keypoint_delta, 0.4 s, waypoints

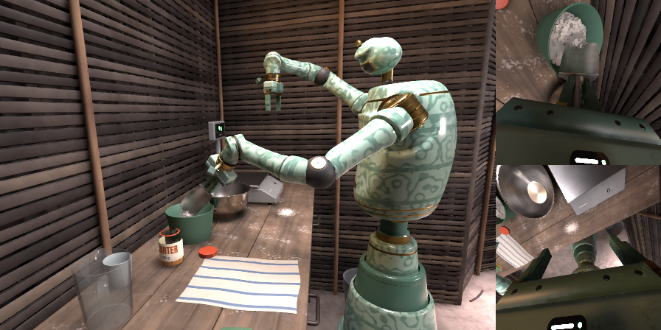R 121 -12 1366, 0 100 0, 48 0 88, 110. L -151 268 1020, -52 75 41, -59 -66 46, 18. Camera 463, -1 18 98, 100 4 0

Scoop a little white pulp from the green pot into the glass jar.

R500500499501500500499500502 L501492513518525480494499488
